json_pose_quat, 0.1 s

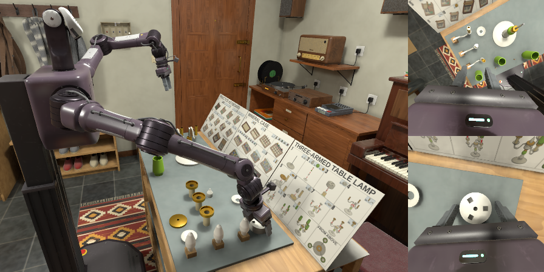R 654 -471 32, 34 8 -94, 23 -97 0, 88. L 527 361 371, 18 -11 -98, -53 -85 0, 42. Base. Camera 195 -1059 714, 34 85 -41, 93 -36 1
{"right": {"position": [0.654, -0.471, 0.032], "rotation": [0.021, -0.978, -0.115, -0.174], "gripper": 0.088}, "left": {"position": [0.527, 0.361, 0.371], "rotation": [0.028, 0.956, -0.272, 0.102], "gripper": 0.042}, "base": [0.000, 0.000, 0.000]}

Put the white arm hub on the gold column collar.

{"right": {"gripper": 0.048}, "left": {"position": [0.528, 0.361, 0.371]}}
